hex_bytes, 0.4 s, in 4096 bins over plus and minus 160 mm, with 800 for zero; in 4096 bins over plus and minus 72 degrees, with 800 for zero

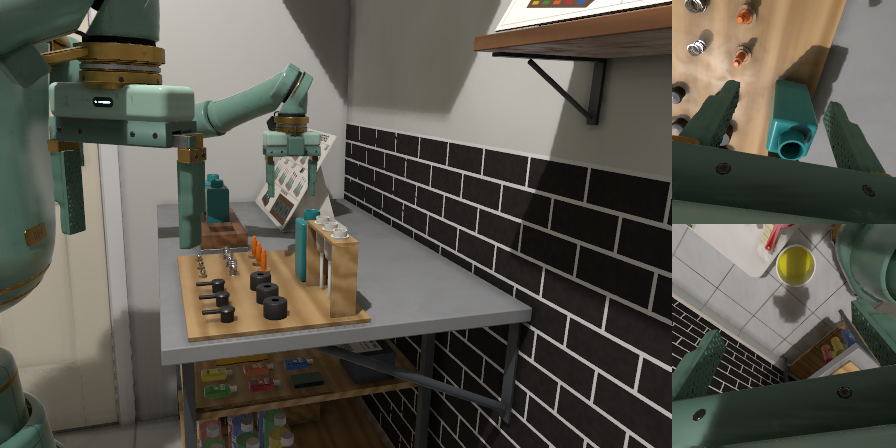R -178 118 460, -1 100 -1, -96 0 29, 110. L -87 197 1103, 1 100 0, 95 -1 31, 74. Base. Camera 375, 1 23 97, 100 -3 0

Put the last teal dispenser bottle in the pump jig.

8008008008008008000004F99297FD8047FB7F154C800800800
